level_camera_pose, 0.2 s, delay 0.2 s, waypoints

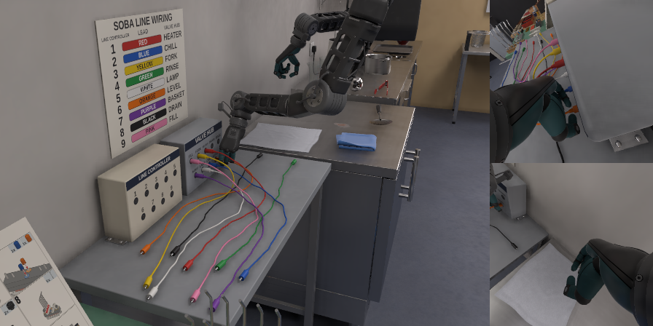R 177 407 1867, 20 98 -5, -95 21 22, 4, tips 17 33 106, 18 61 108, 6 43 74, -10 40 66. L -71 631 1513, -12 97 22, 27 -18 95, 9, tips 17 -30 107, 18 -63 108, 6 -45 72, -10 -40 64. Base. Camera 672, 0 39 92, 100 0 0
R544602717520598495405521522004t500500500i500500500m500500500r500500500 L482658628488597522527482595009t500500500i500500500m500500500r500500500 B500500500

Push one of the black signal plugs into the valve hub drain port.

R544602717520598494405521522005i499500500 L485652628488597522527482594009t500500499i500499500m500500501r500500502
